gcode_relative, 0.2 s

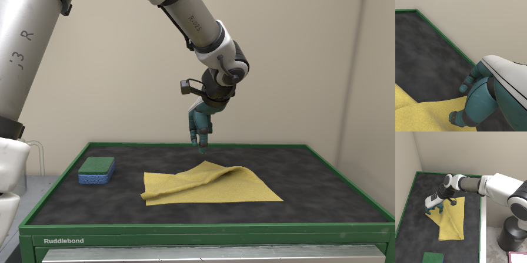R 795 -379 71, 0 0 -100, 97 24 0, 25, tips 15 19 125, 15 75 125, 6 43 74, -10 40 66. Camera 47 -321 324, 96 -7 -28, -6 -100 3

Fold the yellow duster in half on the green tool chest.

G91 G1 X31.8 Y-17.2 Z-13.3 A0.1 B0.1 C-3.8 S25.7
